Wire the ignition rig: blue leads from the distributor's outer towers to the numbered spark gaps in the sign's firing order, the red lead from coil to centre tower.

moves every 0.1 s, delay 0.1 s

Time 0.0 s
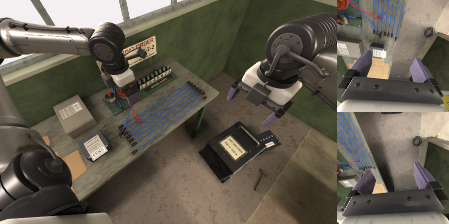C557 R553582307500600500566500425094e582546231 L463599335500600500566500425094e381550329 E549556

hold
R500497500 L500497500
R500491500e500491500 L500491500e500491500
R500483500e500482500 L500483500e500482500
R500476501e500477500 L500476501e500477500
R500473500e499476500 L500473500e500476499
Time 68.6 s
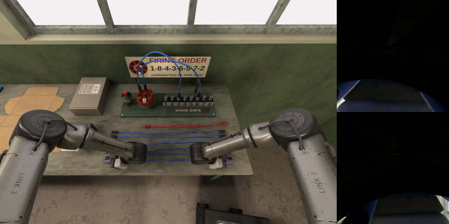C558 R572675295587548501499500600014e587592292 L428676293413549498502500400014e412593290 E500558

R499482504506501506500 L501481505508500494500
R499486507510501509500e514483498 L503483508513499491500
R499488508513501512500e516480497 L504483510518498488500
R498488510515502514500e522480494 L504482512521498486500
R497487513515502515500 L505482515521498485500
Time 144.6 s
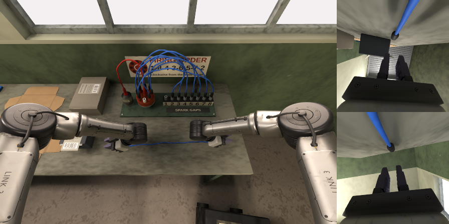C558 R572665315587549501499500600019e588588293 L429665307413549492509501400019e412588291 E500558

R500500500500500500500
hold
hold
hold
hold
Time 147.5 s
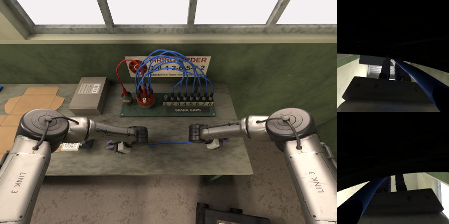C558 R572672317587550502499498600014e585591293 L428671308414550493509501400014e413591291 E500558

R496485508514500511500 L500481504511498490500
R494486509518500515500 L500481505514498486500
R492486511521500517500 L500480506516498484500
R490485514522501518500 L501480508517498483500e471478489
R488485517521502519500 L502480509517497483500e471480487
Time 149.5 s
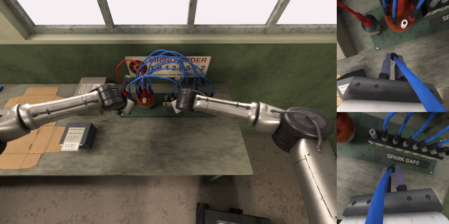C558 R509649356493587549593488534014e582593294 L458641348510590543591509460014e389581281 E500558

R467504531497507510500 L522504523502493491500
R479507527498504505500 L516508521502496495500
R487510524500502502500 L513510521501498497500
R492511521 L510510520
R495509518 L507509517e517503508
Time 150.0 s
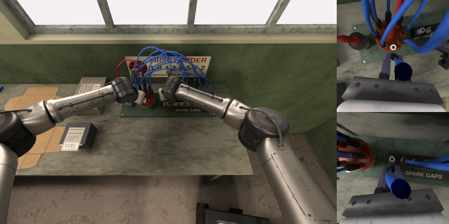C558 R497653370488588547596499527014e563597295 L466645361516588546594500467014e400587286 E500558

R498506511 L503506510
hold
hold
hold
hold
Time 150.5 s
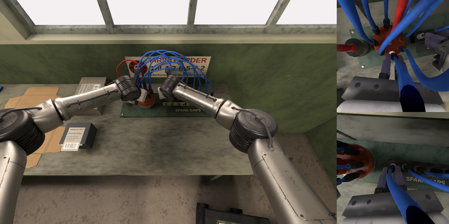C558 R497655373488587547596499527014e559598295 L467647363516587546594501467014e402587287 E500558

hold
hold
hold
hold
hold
hold
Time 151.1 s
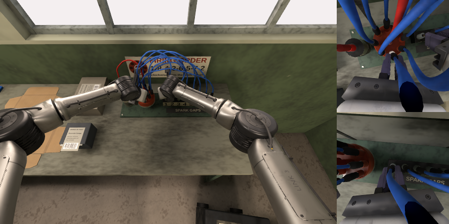C558 R497655373488587547596499527014e559598295 L467647363516588546594501467014e402587287 E500558

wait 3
R500501501 L500502501
R499503501 L500504501
R499505501 L501506501
R500507500 L500507500
R501509499 L500510499
R501512499 L500512498
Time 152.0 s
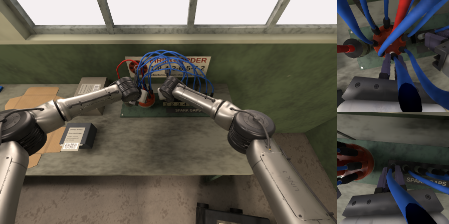C558 R496657373488587547596498527014e558599295 L467650363516587546594501467014e403589287 E500558

R501513497 L499514496
R501514496499500500500 L499515495
R502513495 L499516495
R502512495 L499515494
hold
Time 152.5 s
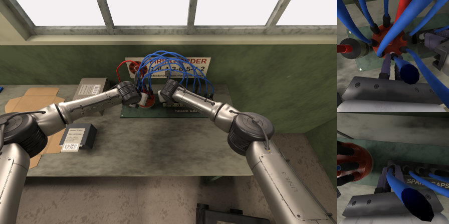C558 R496659373487587548596499527014e559601294 L467652363516586548594501467014e402591286 E500558

hold
hold
R501511495 L499511495
R501505497 L499506497
R500500499 L500500499
R500499500 L500499499
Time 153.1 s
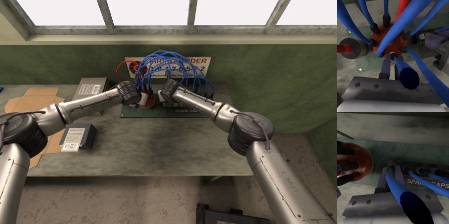C558 R496659373487587547596499527014e558601294 L467652363516587547594501467014e403590287 E500558

hold
hold
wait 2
R500499500500500500510 L500499499500500500510
R500499500500500500505 L500499499500500500505
hold
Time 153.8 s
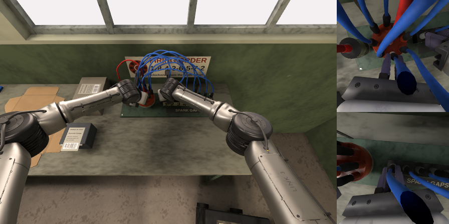C558 R496659373488588547596499527014e557600294 L467652363516587546594501467014e403590287 E500558

hold
hold
hold
R501497497 L500497498
R502491494 L499490495
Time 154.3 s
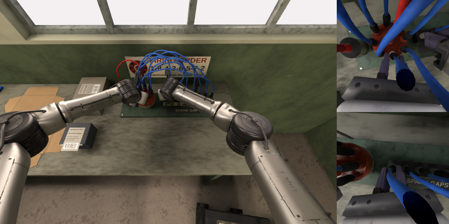C558 R496659373488588547596499527019e558600294 L467652363516587546594501467019e403590287 E500558

R504484488e520489503 L496484488
R505481479 L492481480e479485492
R510481470500500500540 L487481471500500500540
R516481464500500500540 L481482465499500500540
R523483463499500500540 L474484464499500500540
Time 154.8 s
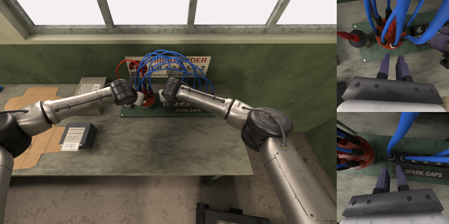C558 R500649362488587547596499527019e575595295 L463642353515587546594501467019e390583281 E500558

R529486466499500500540 L468486466500500500540
R531489469500500500540e543491489 L466488470500500500540
R531490472500500500540 L466490472499500500540
R527492477499500500540 L472493477499500500540
R520495483499500500540 L479495484500500500540
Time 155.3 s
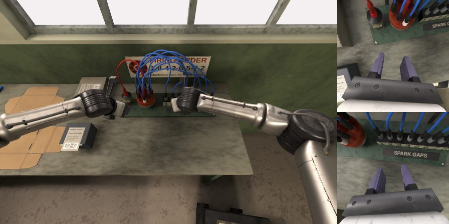C558 R515642346488587547596499527049e596591289 L446635336516587546594501467050e373580266 E500558

R512497490500500500540 L488496491500500500539
L495498496
L499500500
hold
hold
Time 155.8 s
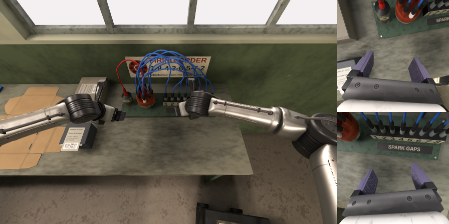C558 R520641342488587547596499527091e600591287 L442634332516587546594501467094e370579263 E500558

hold
L500500500
hold
hold
hold
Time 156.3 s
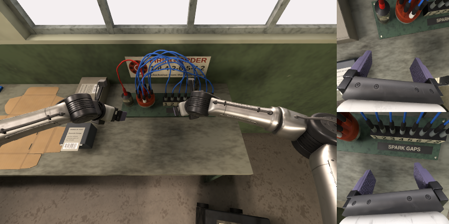C558 R520641342488587547596499527094e600591287 L442634332516587546594501467094e370579263 E500558

hold
hold
hold
hold
hold
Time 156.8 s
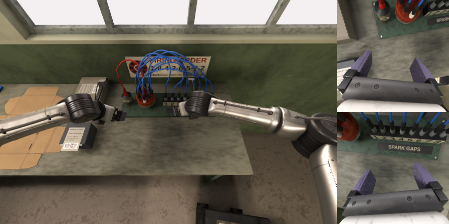C558 R520641342488587547596499527094e600591287 L442634332516587546594501467094e370579263 E500558

done
